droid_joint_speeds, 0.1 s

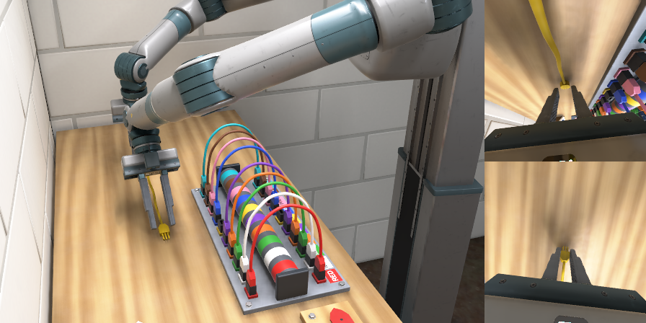R joints 72 32 -99 81 73 -73 -45, 657 -226 45, 1 -8 -100, -99 -16 0, 23. L joints 70 -1 -112 59 76 -102 -10, 585 111 31, -16 63 -76, -97 -24 0, 32. Torso joints 892. Base. Camera 501 1121 710, -9 -88 -46, -99 10 -1

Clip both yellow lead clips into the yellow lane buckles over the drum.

[0.00, 0.00, 0.00, 0.00, 0.00, 0.00, 0.00, 1.00, -0.01, 0.02, 0.01, 0.03, -0.02, 0.03, 0.03, 0.75, 0.000, 0.000, 0.000, 0.00]
